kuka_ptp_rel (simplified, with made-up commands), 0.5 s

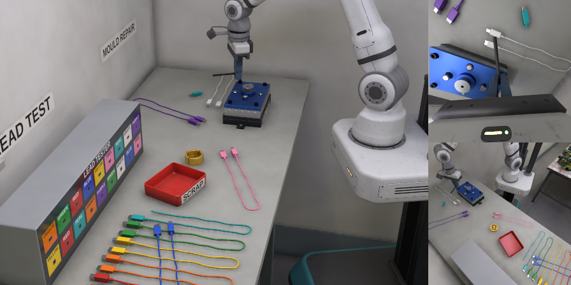R joints 41 21 110 0 49 -47, 424 -319 96, 0 0 -100, 10 -100 0, 5. Torso joints 427. Camera 700 1520 881, -9 -87 -49, -99 11 -1

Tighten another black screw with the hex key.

PTP_REL {A1 0.49, A2 0.21, A3 -0.28, A4 -0.22, A5 -0.01, A6 44.69}
GRIP(0.0)
